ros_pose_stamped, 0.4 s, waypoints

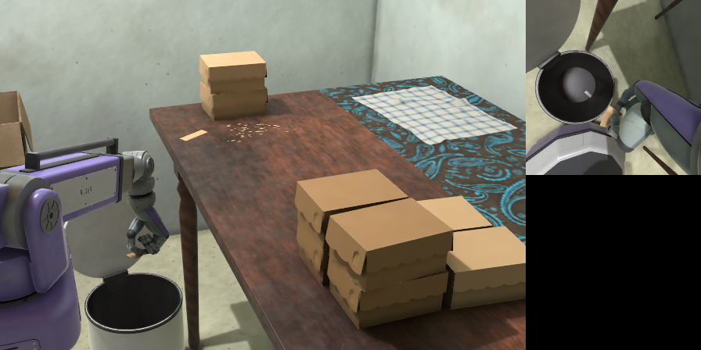R 308 398 510, -51 -32 -80, 80 17 -58, 0, tips 17 43 102, 19 56 103, 7 33 70, -8 29 64, -17 31 57. Camera 128 -1012 1424, 30 84 -44, 94 -33 1
pose: {position: {x: 0.3085, y: 0.3976, z: 0.5102}, orientation: {x: -0.573, y: -0.755, z: 0.298, w: 0.114}}
gripper: {position: 0.0000}
thumb: {thumb_x: 0.0166, thumb_y: 0.0430, thumb_z: 0.1019}
index: {index_x: 0.0195, index_y: 0.0556, index_z: 0.1027}
middle: {middle_x: 0.0067, middle_y: 0.0327, middle_z: 0.0700}
ring: {ring_x: -0.0077, ring_y: 0.0289, ring_z: 0.0643}
little: {little_x: -0.0172, little_y: 0.0311, little_z: 0.0568}

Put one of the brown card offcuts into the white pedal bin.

pose: {position: {x: 0.3131, y: 0.4184, z: 0.4103}, orientation: {x: -0.442, y: -0.827, z: 0.305, w: 0.169}}
gripper: {position: 0.0002}
thumb: {thumb_x: 0.0190, thumb_y: 0.0529, thumb_z: 0.0958}
index: {index_x: 0.0215, index_y: 0.0473, index_z: 0.0975}
middle: {middle_x: 0.0066, middle_y: 0.0328, middle_z: 0.0706}
ring: {ring_x: -0.0079, ring_y: 0.0291, ring_z: 0.0631}
little: {little_x: -0.0159, little_y: 0.0312, little_z: 0.0581}
